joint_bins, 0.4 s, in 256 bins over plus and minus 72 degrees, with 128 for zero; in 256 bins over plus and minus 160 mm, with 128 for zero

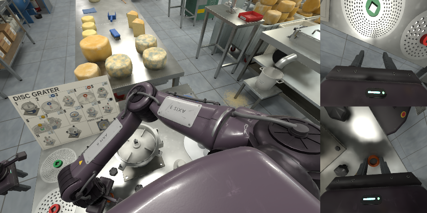R joints 72 -12 -116 85 -66 -16 142, 283 111 14, 0 0 -100, -71 71 0, 34. L joints 89 47 -127 71 -54 10 -145, 525 382 48, 0 1 -100, -99 -12 0, 56. Torso joints 789. Base. Camera 119 -38 713, 51 -34 -79, -55 -84 0

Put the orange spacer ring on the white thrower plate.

143 135 142 148 114 135 140 56 128 128 128 128 128 128 128 130 128 128 128 128
